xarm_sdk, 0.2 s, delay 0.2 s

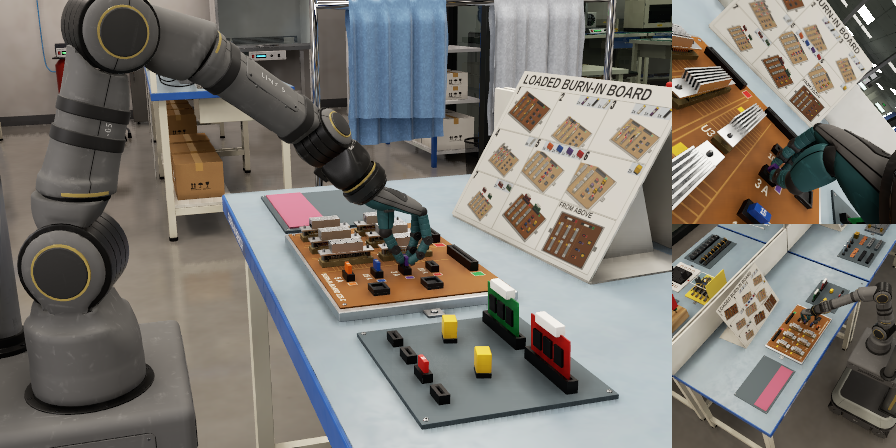R 497 109 841, 7 0 -100, 100 -5 7, 0, tips 12 33 104, 18 45 105, 3 46 105. Base. Camera 143 -912 1185, 23 94 -26, 97 -25 -3
arm.set_servo_cartesian([497.0, 109.4, 841.2, 176.2, -0.1, 87.1])
arm.set_gripper_position(3)
arm.move_thumb(12.5, 32.6, 103.8)
arm.move_index(18.3, 44.8, 105.0)
arm.move_middle(2.7, 46.0, 104.6)
base.move(0.0, 0.0, 0.0)

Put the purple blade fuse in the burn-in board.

arm.set_servo_cartesian([496.0, 108.7, 831.9, 176.6, 0.0, 87.0])
arm.set_gripper_position(0)
arm.move_thumb(14.5, 47.1, 98.0)
arm.move_index(16.9, 34.6, 100.5)
arm.move_middle(3.7, 41.4, 102.3)
base.move(0.0, -0.2, 0.0)
